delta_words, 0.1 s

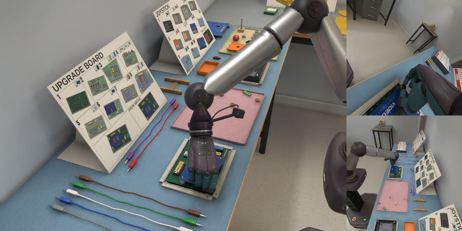R 75 661 619, 0 100 0, 6 0 -100, 5, tips 18 30 106, 18 58 108, 6 43 74, -10 40 66, -21 39 59. Base. Camera 693, -2 57 82, 100 3 0

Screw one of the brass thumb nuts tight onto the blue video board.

R down 2 away 1 ccw 5 close 5t500507497i501494496m500500497r500500497l500500497 B500500500
